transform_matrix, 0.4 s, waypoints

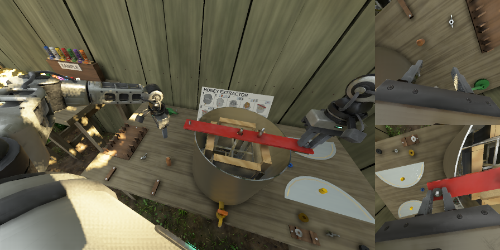R 515 -220 320, 0 0 -100, -20 98 0, 24. L 428 332 201, 0 0 -100, 54 84 0, 72. Base. Head 26 46. Camera 112 35 668, 62 31 -72, 44 -90 0
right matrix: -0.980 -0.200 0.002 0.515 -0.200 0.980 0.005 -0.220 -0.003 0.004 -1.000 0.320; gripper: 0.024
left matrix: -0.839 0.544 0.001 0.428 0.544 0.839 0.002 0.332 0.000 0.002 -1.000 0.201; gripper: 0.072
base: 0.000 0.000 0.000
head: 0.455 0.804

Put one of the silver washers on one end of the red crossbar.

right matrix: -0.980 -0.200 0.002 0.515 -0.200 0.980 0.006 -0.220 -0.003 0.005 -1.000 0.320; gripper: 0.038
